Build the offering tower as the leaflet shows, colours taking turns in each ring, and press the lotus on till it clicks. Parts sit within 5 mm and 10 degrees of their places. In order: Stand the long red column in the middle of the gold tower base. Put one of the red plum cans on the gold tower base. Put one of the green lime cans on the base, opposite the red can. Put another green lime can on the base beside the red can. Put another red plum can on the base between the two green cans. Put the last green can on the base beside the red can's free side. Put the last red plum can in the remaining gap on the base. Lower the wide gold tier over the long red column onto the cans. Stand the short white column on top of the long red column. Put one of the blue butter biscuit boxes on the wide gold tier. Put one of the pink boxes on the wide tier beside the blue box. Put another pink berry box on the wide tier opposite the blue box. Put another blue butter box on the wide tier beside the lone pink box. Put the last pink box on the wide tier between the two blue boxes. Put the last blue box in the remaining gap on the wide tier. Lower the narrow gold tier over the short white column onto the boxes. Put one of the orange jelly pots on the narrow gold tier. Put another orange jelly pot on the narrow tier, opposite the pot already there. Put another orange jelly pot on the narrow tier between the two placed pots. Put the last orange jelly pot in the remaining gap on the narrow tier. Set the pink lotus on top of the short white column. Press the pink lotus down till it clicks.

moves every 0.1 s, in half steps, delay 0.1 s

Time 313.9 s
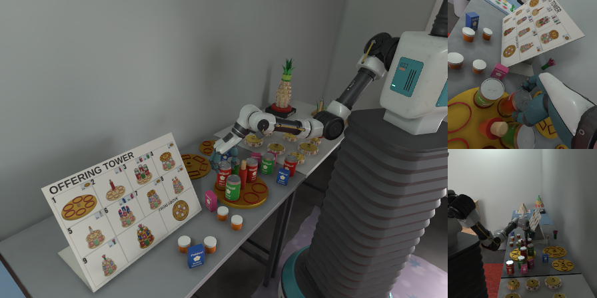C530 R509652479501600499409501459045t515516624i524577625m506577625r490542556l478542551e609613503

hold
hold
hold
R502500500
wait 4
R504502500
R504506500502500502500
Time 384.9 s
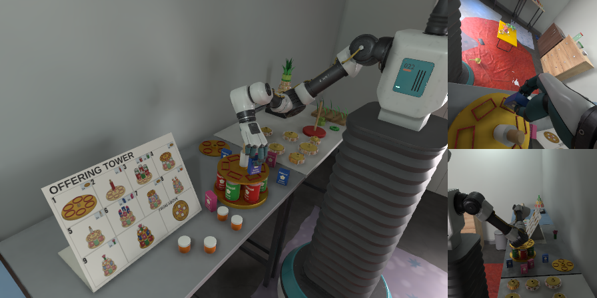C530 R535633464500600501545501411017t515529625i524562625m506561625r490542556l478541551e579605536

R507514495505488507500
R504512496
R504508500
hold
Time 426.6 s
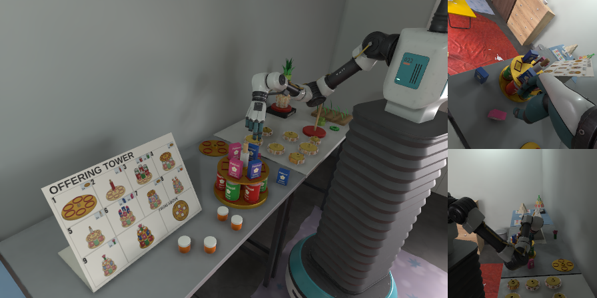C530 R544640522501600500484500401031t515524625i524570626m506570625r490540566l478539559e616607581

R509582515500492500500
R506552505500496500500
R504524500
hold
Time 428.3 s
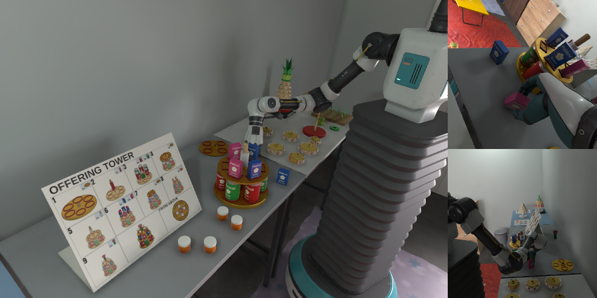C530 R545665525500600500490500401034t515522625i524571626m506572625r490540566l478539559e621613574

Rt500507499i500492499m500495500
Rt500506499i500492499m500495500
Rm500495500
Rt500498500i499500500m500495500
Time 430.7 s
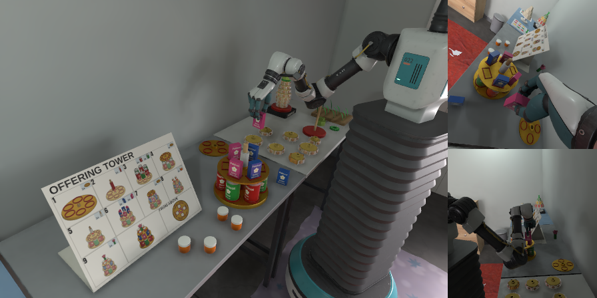C530 R542610518501600500423501436017t515530624i524561626m507563625r490542556l478542551e613608574

R503466494500514500500
R502486496
hold
R502502496
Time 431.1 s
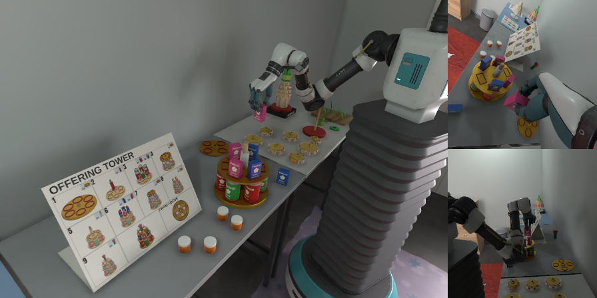C530 R542604517501600499418501443017t515530624i524561626m507563625r490542556l478542551e609609567

hold
hold
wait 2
B500501505
B500505519
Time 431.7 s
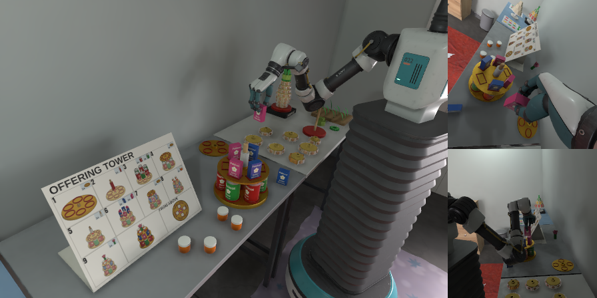C530 R542604517501600500418501443017t515530624i524561626m507563625r490542556l478542551e609609566

B499510538
B499514552
R505498492502500500500 B499514554
B499512544
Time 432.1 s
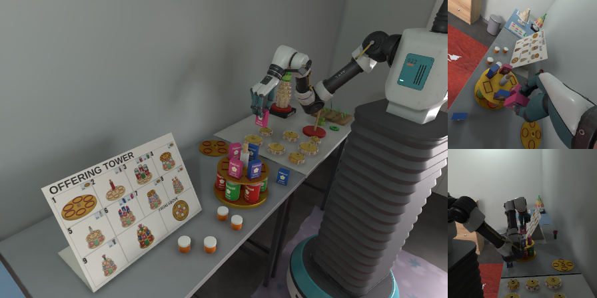C530 R544604498501600500425501434017t515530624i524561626m507563625r490542556l478542551e605609552

B499507525
hold
hold
hold
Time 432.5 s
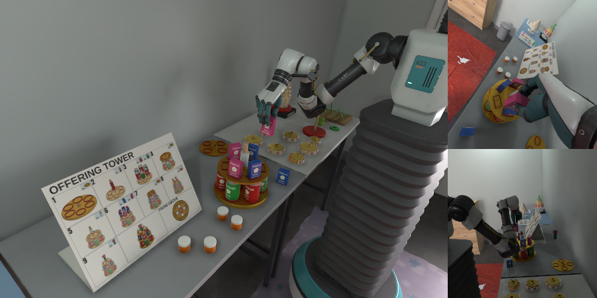C530 R546604487501600500429501429017t515530624i524561626m507563625r490542556l478542551e604609548

hold
hold
Rt502510497r500501499
hold
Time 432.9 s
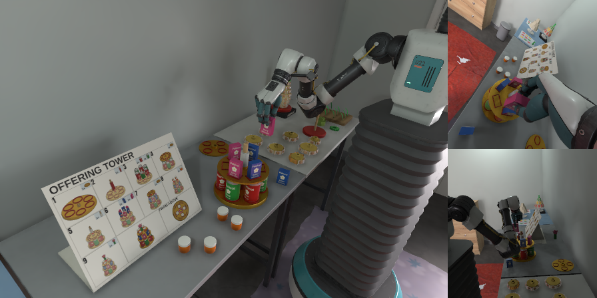C530 R546604488501600500429501429017t515530624i524561626m507563625r490542556l478542551e604609547

hold
R503510494500508500500
R503520492500518500500
R503532486500530500500
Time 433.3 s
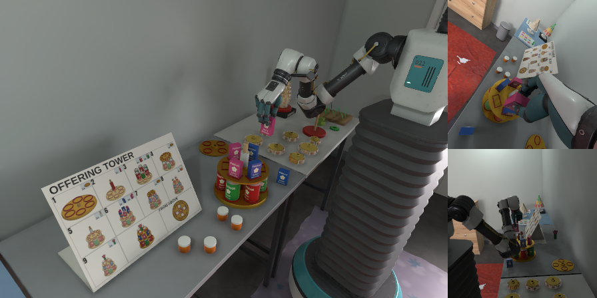C530 R546605487501600500427501431017t515530624i524561626m507563625r490543555l478542550e606611545

R502540484500538502500
R502544482500544502500
R502546482502544502500
R502544482502544502500
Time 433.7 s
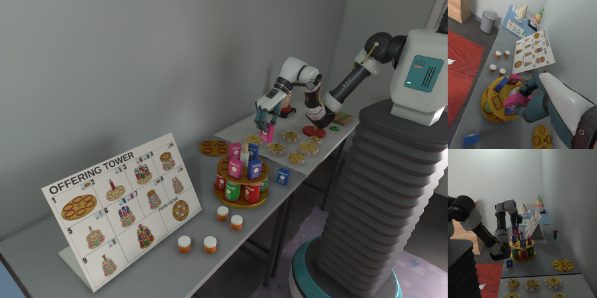C530 R545612485501600499413501451017t515530624i524561626m507563625r490543555l478542550e616618530

R500546482502544500500
R500546484500544500500
R500548484500544502500
R502554484500544502500
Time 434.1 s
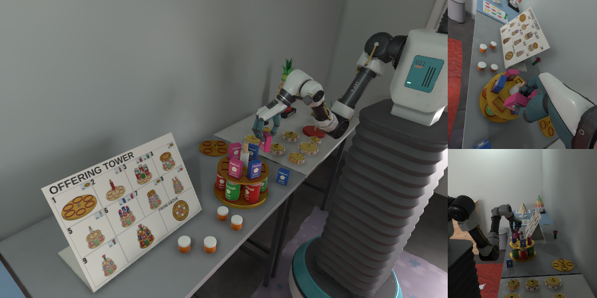C530 R545620482501600499402501478017t516530624i524561626m507563625r490543555l478542550e625620518

R502558484502542502500
R501554488502532500500
R501546492502522500500
R502528496
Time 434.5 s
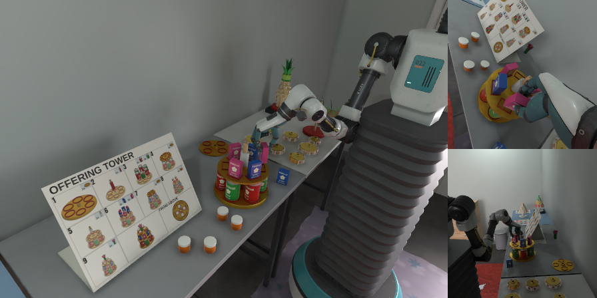C530 R544629479500600500400500500017t516530624i524561626m507563625r490543555l478542550e631621512

R504512498500504502500
hold
hold
hold
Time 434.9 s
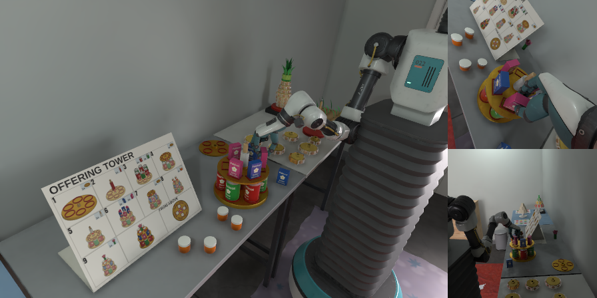C530 R544633479500600500400500505017t516530624i524561626m507563625r490543555l478542550e633621512

R502506498498502500500
R502510498496504502500
R502514500496504502500
R502510500
R502506500500502500500
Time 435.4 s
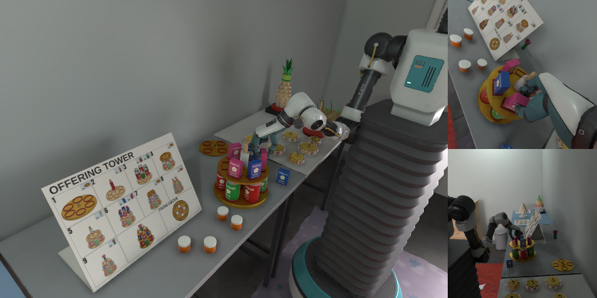C530 R544635479499600498400500507017t516530624i524561626m507563625r490543555l478542550e633622513

R502502498
hold
hold
hold
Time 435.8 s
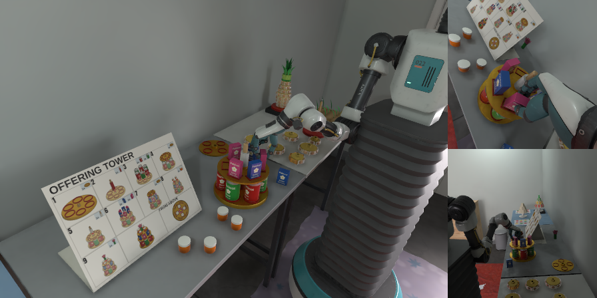C530 R544635479499600498400500508017t516530624i524561626m507563625r490543555l478542550e633622513

hold
R504502498
R504504498
R504508498
R502508500
R502508500
R502506500
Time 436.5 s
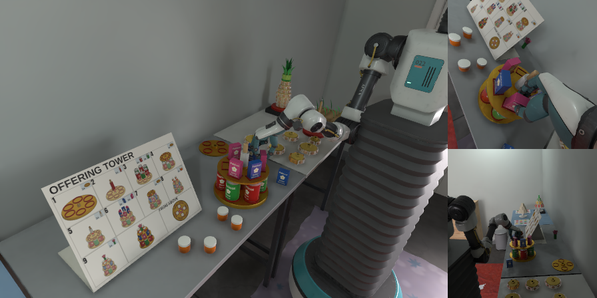C530 R544636479499600498400500508017t516530624i524561626m507563625r490543555l478542550e633622513

hold
hold
Rt500510498i499493498m499496499
hold
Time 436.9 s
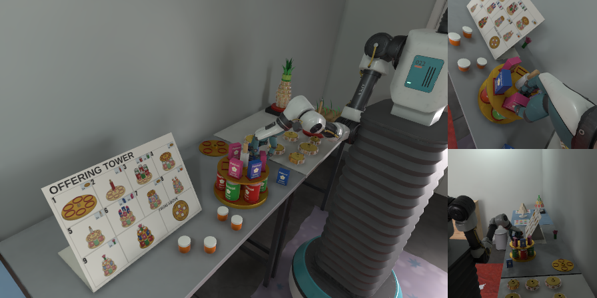C530 R544637479499600498400500508017t515529624i524561626m506563625r490543555l478542550e634622513

Rt500508498i499495498m500497499
Rt501503499i500499499m500499499
Rt501499500i500502500m501501500
Rt501497500i500503500m500503500
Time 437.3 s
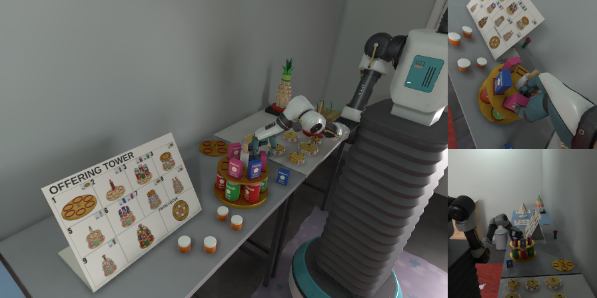C530 R544637479499600498400500508019t515528624i524562625m506563625r490543555l478542550e634622513

Rt500495500i500505500m500505500
Rt500495500i500507500m500505500r500498504l500498503
Rt500498500r500499503l500499503
Rr500498506l501498506
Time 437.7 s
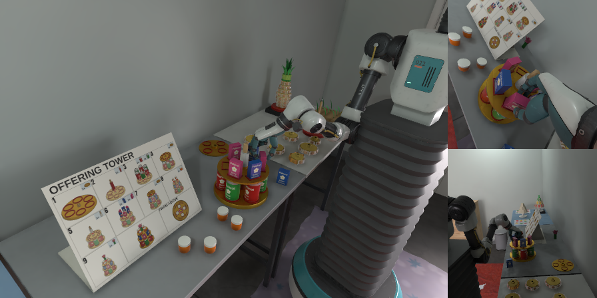C530 R544637479499600498400500508030t515523624i524569625m506569625r490541558l478541553e634622513

R504498498r500499504l501499503
R504486498500498500500l501498503
R508470501500494500500r500500502l501499503
R515454507500484500500r500500502
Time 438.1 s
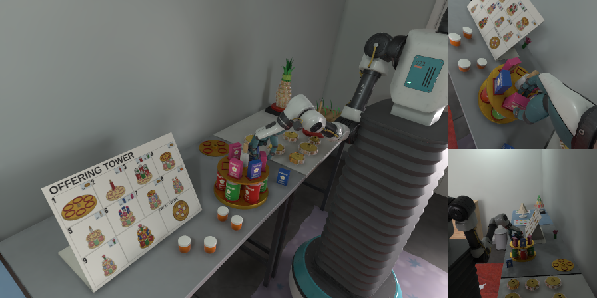C530 R544635479500600498400500507031t515524624i524570625m507569625r490540562l479539557e634622513

R525448512500474500500r500500502
R533458517500464500500r500500502l500500501
R536476520500460500500r500500502
R538492522502458500500
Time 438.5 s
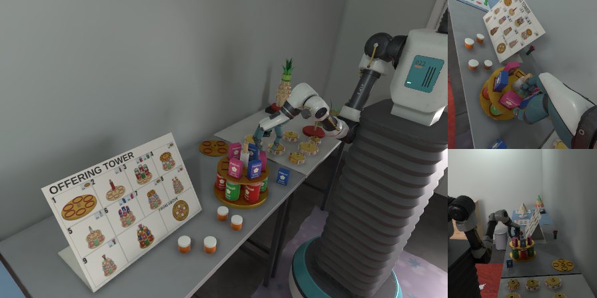C530 R549627482500600498401500487031t515524624i524570625m507569625r490540565l479539559e633623518

R540500520502458500500
R540506520500458500500
R538510520500460500500
R538512520500460500500
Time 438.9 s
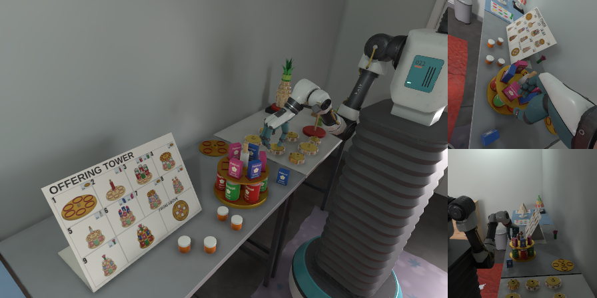C530 R555627486500600499408500461031t515524624i524570625m507569625r490540566l479539559e634625531

R538516520500460500500
R539518518500458500500
R539524518500458500500
R539528518500458500500
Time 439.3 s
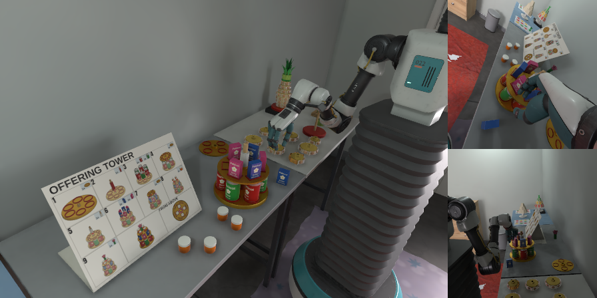C530 R562630490500600499422500438031t515524624i524570625m507569625r490540566l479539559e634623549

R540536520500460500500
R538546520500460500500
R539558518500462500500
R533576513500466500500
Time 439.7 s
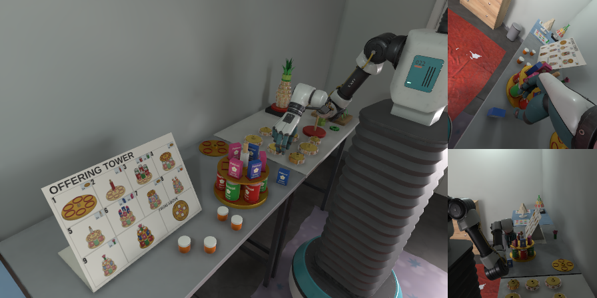C530 R569638494500600500441500420031t515524624i524570625m507569625r490540566l479539559e635618567

R527590511500472500500
R518580506500482500500
R510558503
R506530501
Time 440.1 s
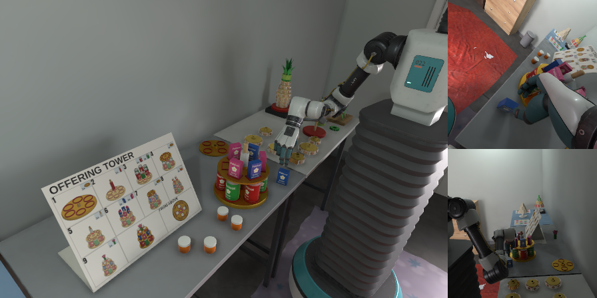C530 R572652496500600500452500412031t515524624i524570625m507569625r490540566l479539559e641617571

hold
hold
R502500498
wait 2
R502528496500500502500t500497500i500503500m500503500
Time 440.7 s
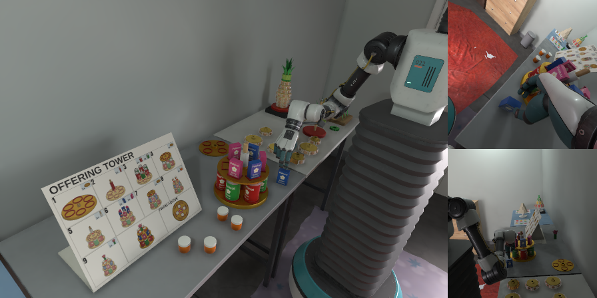C530 R572654496500600500452500412031t515524624i524570625m507569625r490540566l479539559e641618570

R500552496
R500564496
R502554498m500501500
R504536498
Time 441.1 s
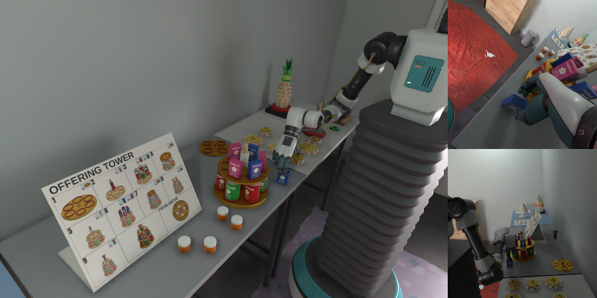C530 R572662495500600500452500412036t515521624i524573625m507572625r490540566l479539559e644620567

hold
hold
hold
Rt500505500i500495500m500495500
hold
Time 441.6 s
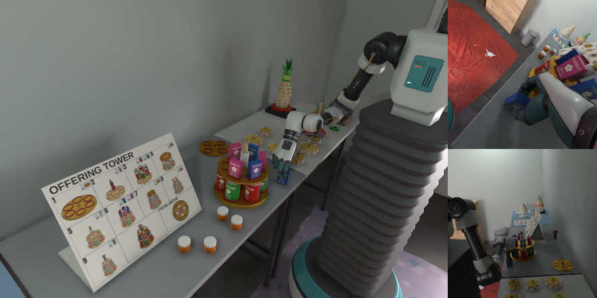C530 R572665495500600500452500412034t515522624i524572625m507571625r490540566l479539559e646621565

Ri500495500m500495500
Rt500504500i500495500m500495500
Ri500495500m500495500
Rt500504500i500495500m500495500
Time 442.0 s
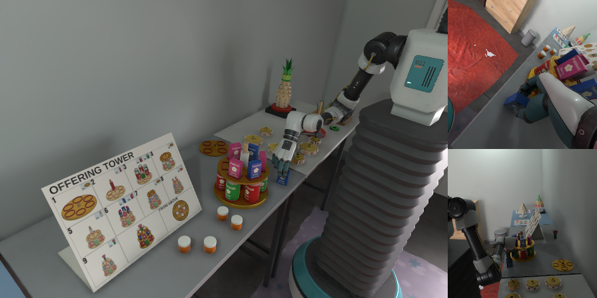C530 R572665495500600500452500412022t515527624i524565625m507564625r490540566l479539559e646621565

Rt500504500i500495500m500495500
Rt500499500i500494500m500499500
Rt500503499i499498499m500498499
Rt500509498i499498499m499497498r500500498l500501498
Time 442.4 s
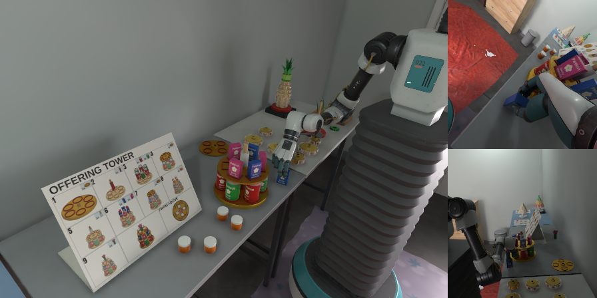C530 R572665495500600500452500412019t515527625i524561626m507562626r490540566l479539559e646621565

Rt501514496i499497498m499495497r500500497l501500497
Rt501512497m500495498r500500497l501501497
R502498500t501511497i499494498m500494498r500500497l501501497
R495488506500502500500r500500497
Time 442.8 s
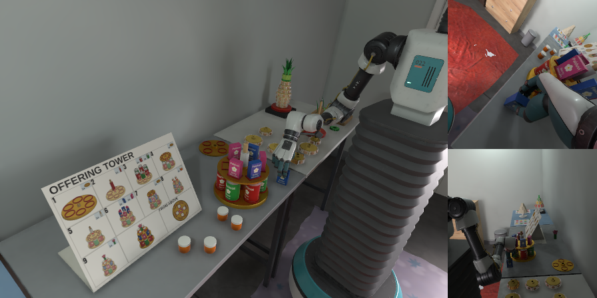C530 R572665495500600500452500412017t515530624i524562625m506562625r490540562l479540556e646621565

R487474515500506500500r500500497l500500498
R467456533500514500500
R447442549500520500500r500501497l500500498
R430432558500526502500
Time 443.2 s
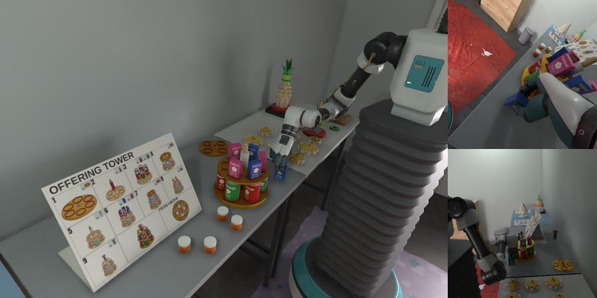C530 R566658501500600500446500416017t515530624i523562625m506562625r490540559l479540553e638615575

R424428559500530502500
R421426553500534500500r500501498l500501499
R419422545500536500500
R416420534500538500500
